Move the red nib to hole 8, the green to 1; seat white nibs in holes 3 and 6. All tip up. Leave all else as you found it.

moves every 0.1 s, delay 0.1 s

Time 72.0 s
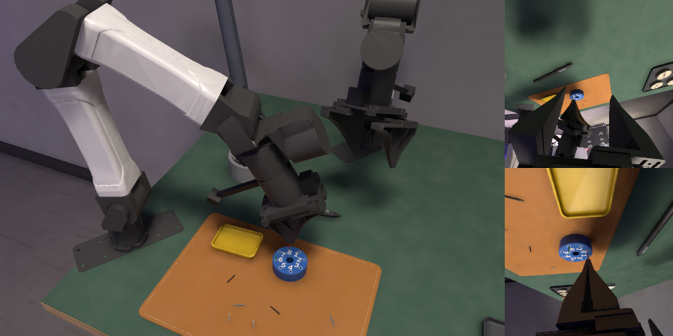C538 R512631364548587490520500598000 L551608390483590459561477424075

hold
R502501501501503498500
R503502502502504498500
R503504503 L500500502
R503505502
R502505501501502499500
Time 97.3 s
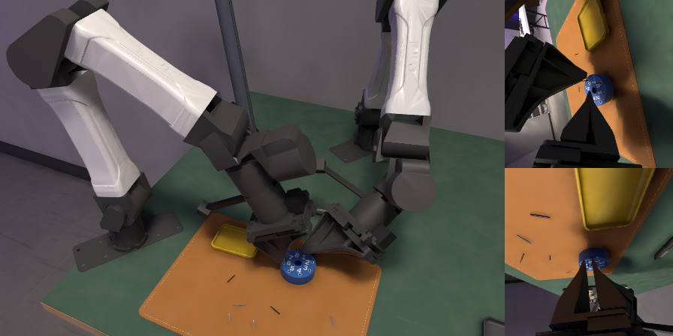C538 R507634358548587485527501596012 L516631359432562462556578528000

L498509499
L499505499500501501500
hold
hold
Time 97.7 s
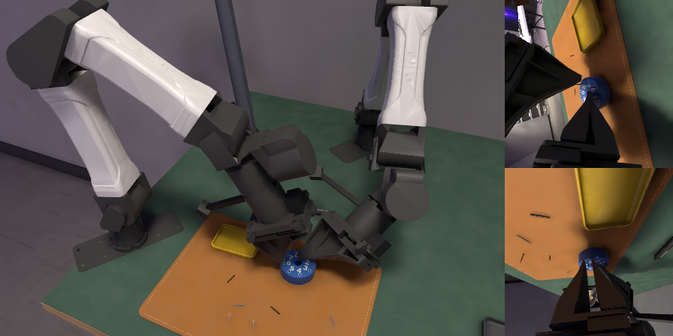C538 R507634358548587485527501596012 L515635359432563462556578528000

L499499500
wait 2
L499502500
L499505500
L499508500
L499509500
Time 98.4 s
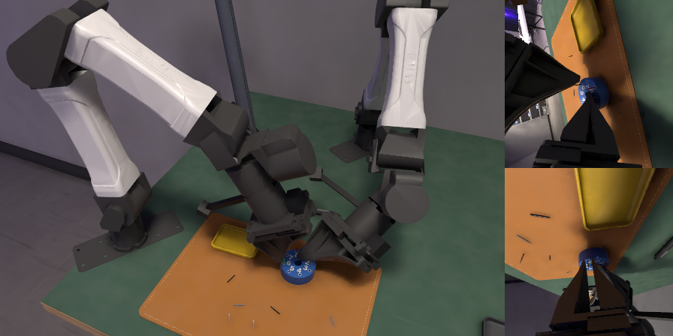C538 R507634358548587485527501596012 L515635359431562463556578528000

L500511500
L502514500
L503515500
L504517501
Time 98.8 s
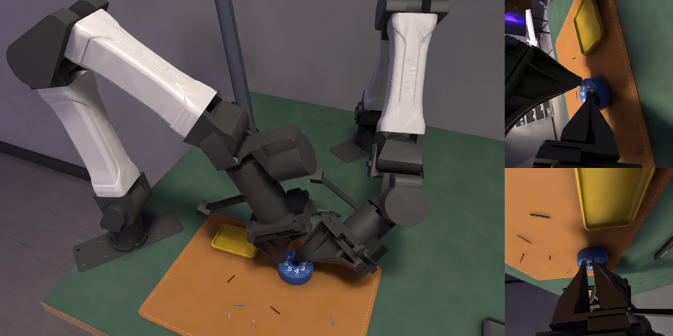C538 R507634358548587485527501596012 L514635359428558463553581524000

L505518501
L506519501
L507521501
hold
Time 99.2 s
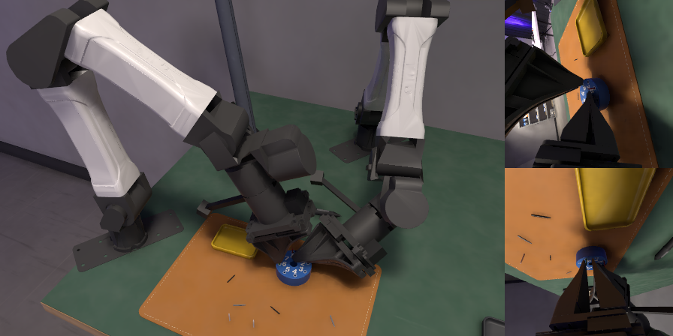C538 R507634358547587485527501596012 L513636359425555463551583523000

hold
L509521502
hold
hold
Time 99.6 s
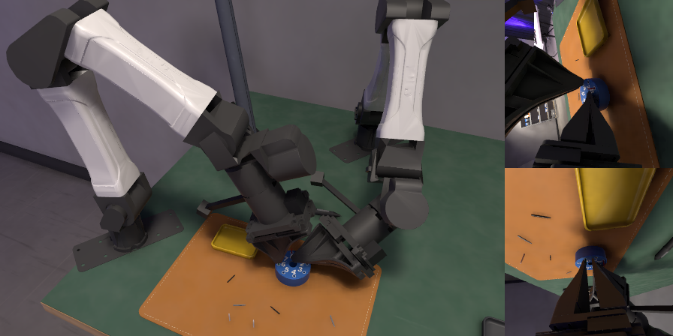C538 R507634358547587485527501596012 L512636359424554463550584522000

L509522502
L510523502
R499501500501505500500
R499500497501512499500 L510524502
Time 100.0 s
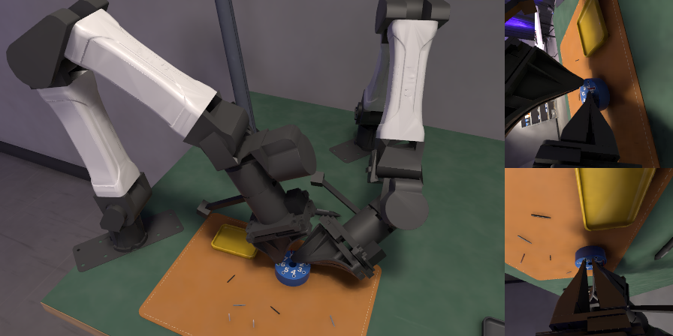C538 R507634358547587485527501596012 L512636359424554463549584521000

R499500495501518499500
R500500493501520498500
L510525503
R501500496
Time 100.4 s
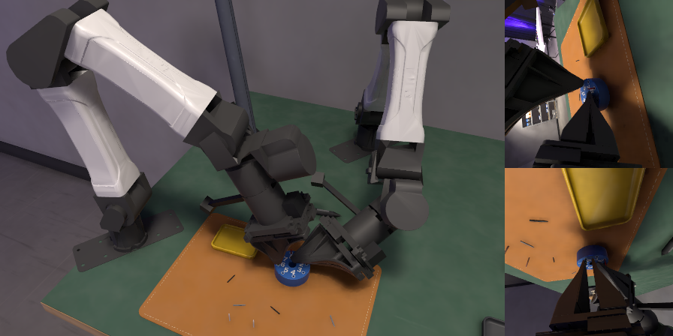C538 R507634357546587481539500592012 L512636358423553464549585521000

L511526503
hold
L511527503
hold
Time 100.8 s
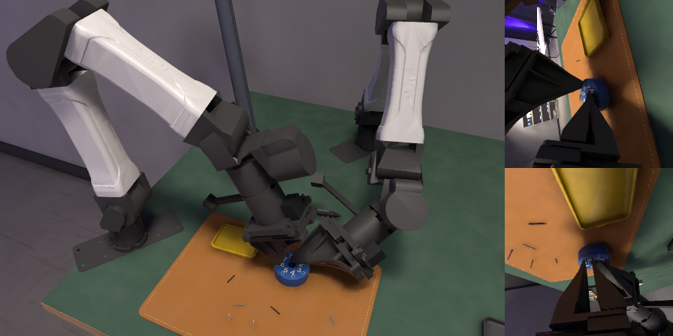C538 R507634357545587479544499590012 L512636358423552463548585520000

hold
R500500497498497500500
R500500496496494501500 L512528503
hold
R500500497
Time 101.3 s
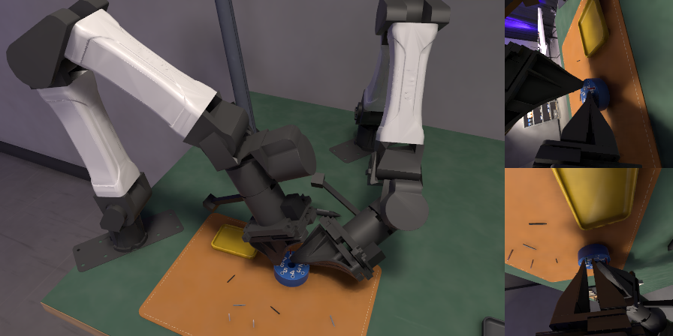C538 R507634357545587479543499590012 L512636358423552463548586520000

hold
R500500497498498500500 L512529503
hold
hold
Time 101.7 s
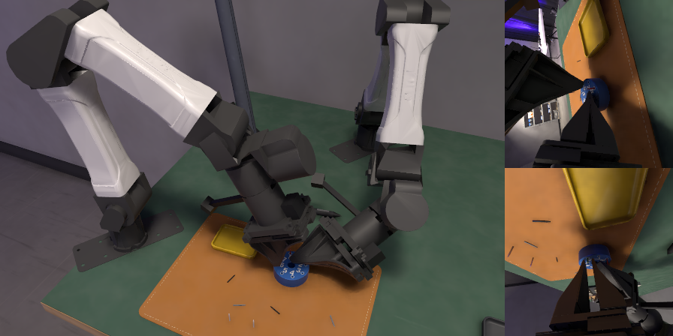C538 R507634356545587479540501592012 L512636358422551463547586520000

R501499499499498500500
hold
R500499499499498500500 L513530504
hold
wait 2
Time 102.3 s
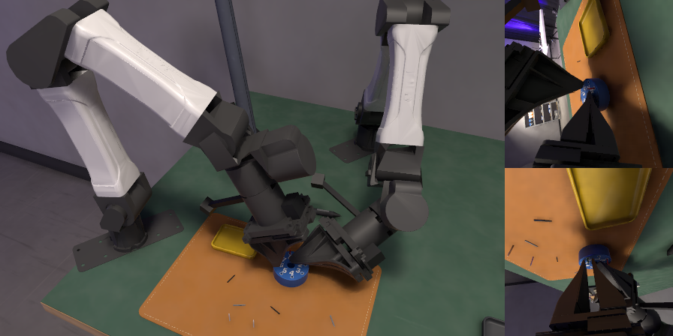C538 R507634356545587479539502592012 L512636358422551463547586519000

hold
R497500500501504500500
R495500500502508500500
R495501501502509500500
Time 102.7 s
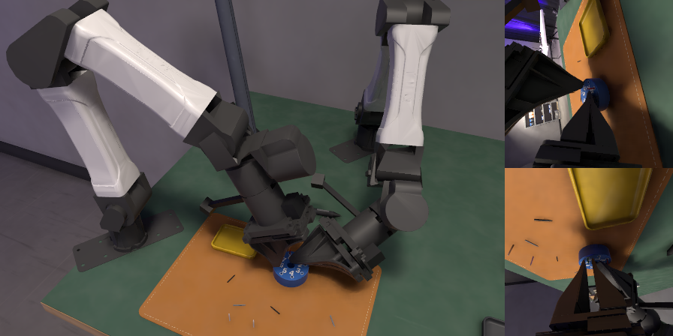C538 R507634356545587479539502592012 L512636358422550463547586519000

R495501501502507501500 L513531504
hold
hold
hold
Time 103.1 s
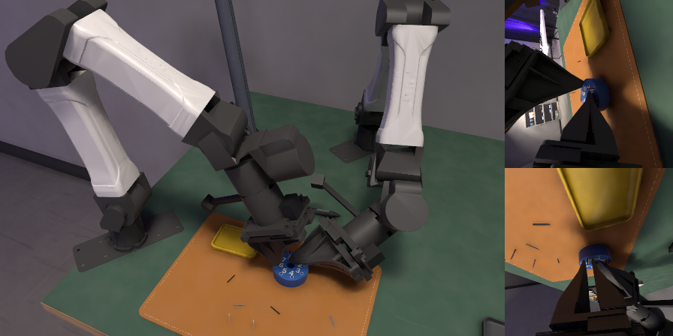C538 R506634357545587478544500590012 L512636358422550463546587519000

hold
hold
R498500498498498501500
R499500497497496502500
R499500497497495502500
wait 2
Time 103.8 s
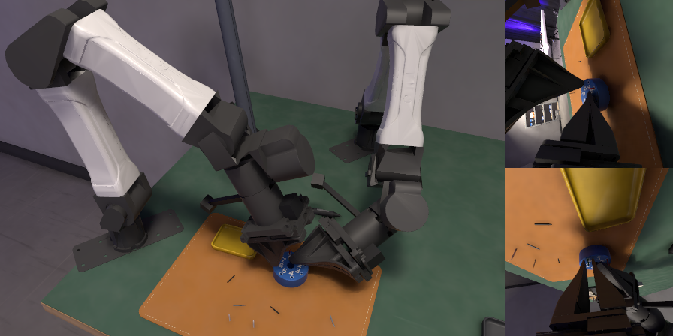C538 R506634356544587478542501591012 L511636358422550463546587519000

hold
hold
R499500499499499501497 L513532504
hold
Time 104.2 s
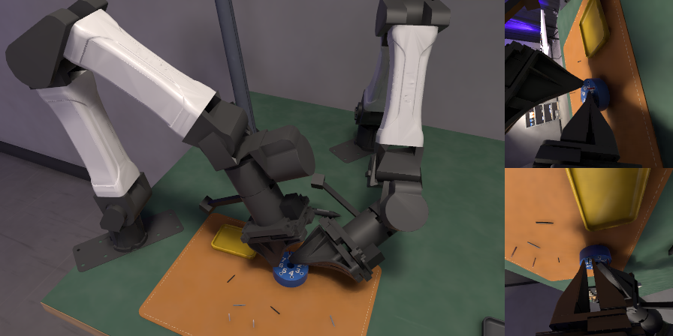C538 R506634356544587478541502591011 L511636358422550463546587519000

R499500499499500500497
hold
hold
hold
hold
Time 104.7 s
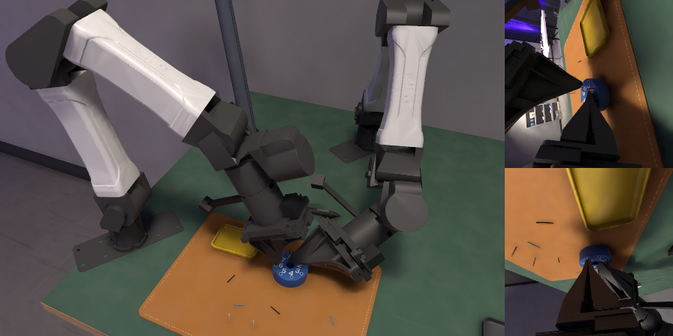C538 R506634356545587478540502591001 L511636358421550463546587519000

R499500498499500501496
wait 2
R498498499501505500500
R497496500502510500500
R496494501503513500500
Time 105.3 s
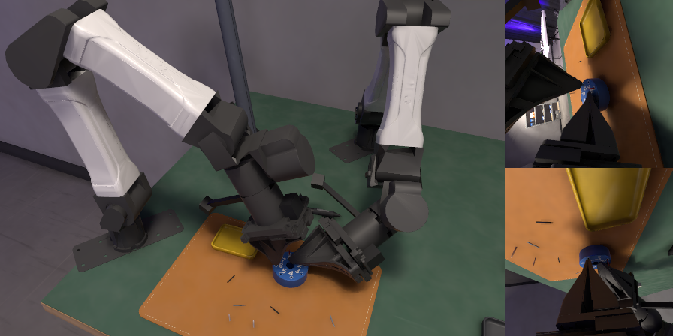C538 R506634356544587478541502591001 L511636358421550463546587519000

R496492501503514500500
R496491500
R498491500
R498493500500504501500
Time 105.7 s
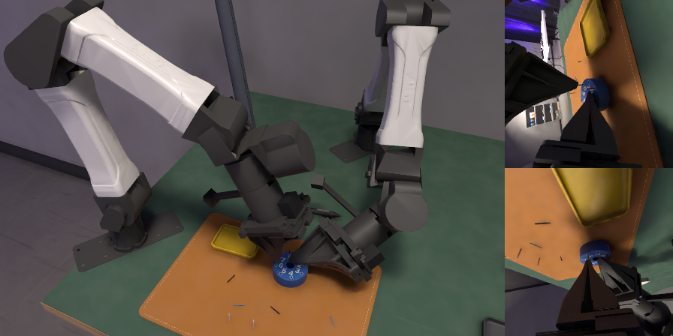C538 R506632356543587476550499587001 L511636358421550463546587519000

R499496500500502501500
hold
R498499499
hold
hold
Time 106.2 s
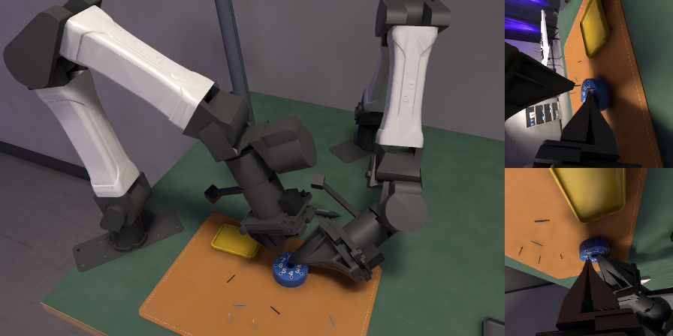C538 R506631356543587475551499586001 L511636358421550463546587519000

L514529504
L514527504
L514526504
L514525504
L515518505
L518509507
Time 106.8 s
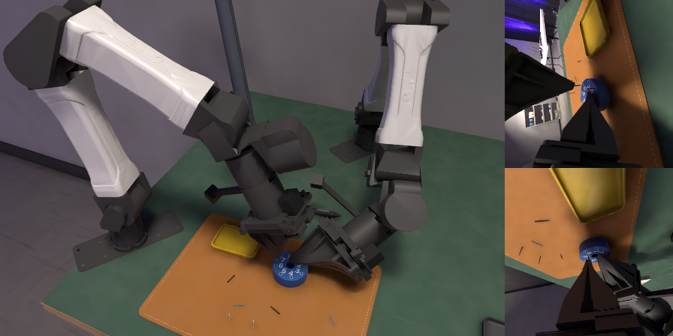C538 R506631356543587475551499586001 L511636358422551463547586519000

L525499513505497486500
L532489518503500486500
L536481524499506485500
L537477528496511483519
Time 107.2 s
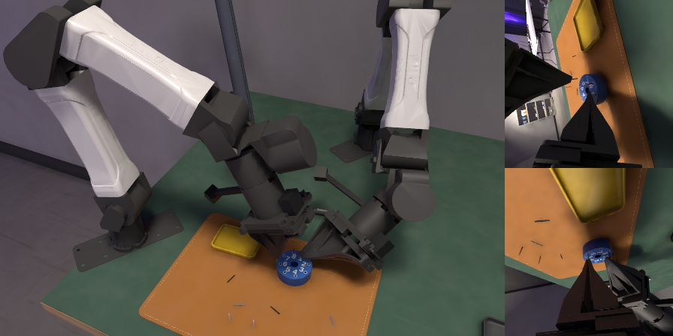C538 R506631356543587475551499586001 L517633360429559461555580523000

L539479533495515481500
L541482536494517480539
L543486539494518479500
L544487541494519479523
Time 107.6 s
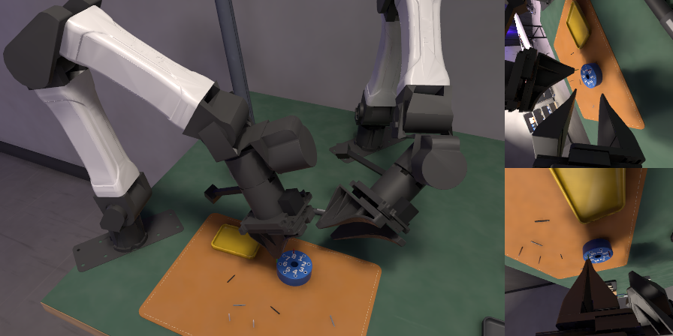C538 R506631356543587475551499586001 L528624365435566462568573509041

L544487542494520479500
L544487541494520479512
L542488540495519480500
L539490537495517482500
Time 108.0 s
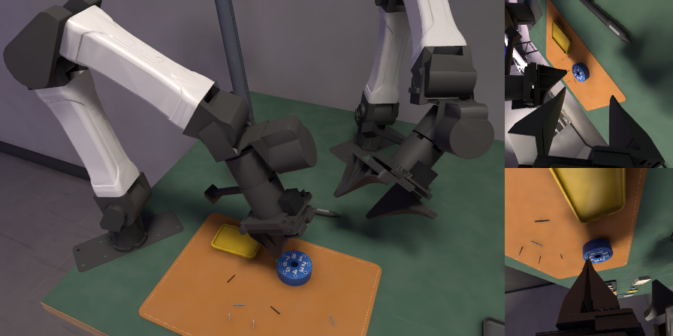C538 R506631356543587475551499586001 L540618374442573465580560492075

L533492533496515484500
L527494528497513487500
L520496521498511490500
L514498515
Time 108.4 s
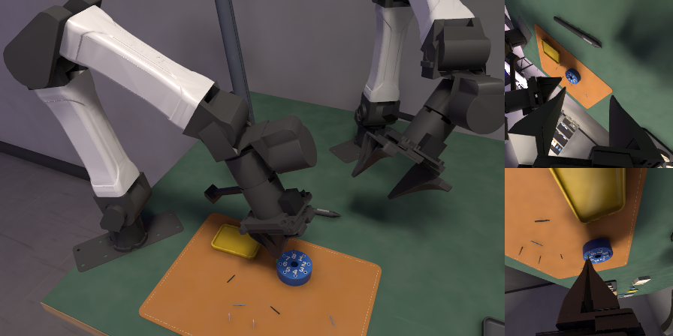C538 R506631356543587475551499586001 L549615381448579468585548479075

L509499510500506495500
hold
hold
hold
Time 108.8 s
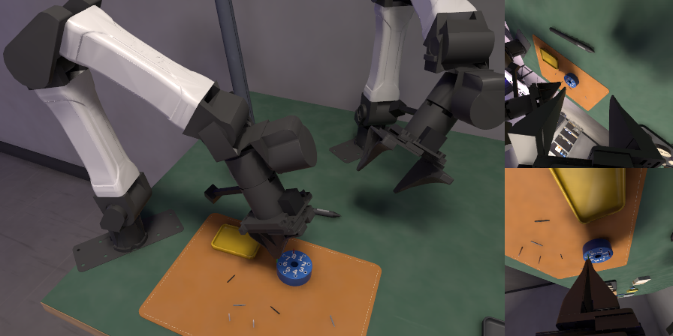C538 R506631356543587475551499586001 L551614384449581471586544474075

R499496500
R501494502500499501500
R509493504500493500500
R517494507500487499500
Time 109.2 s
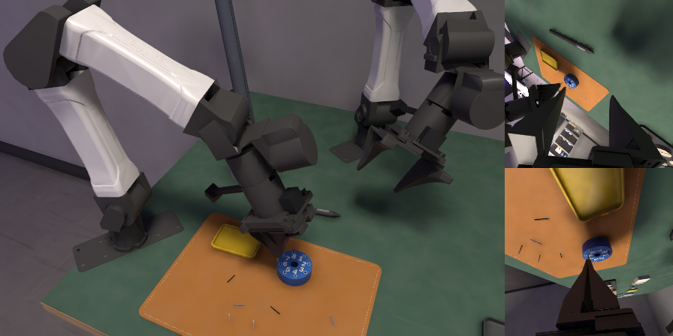C538 R507630356543587475551499586001 L551614384449581471586544474075

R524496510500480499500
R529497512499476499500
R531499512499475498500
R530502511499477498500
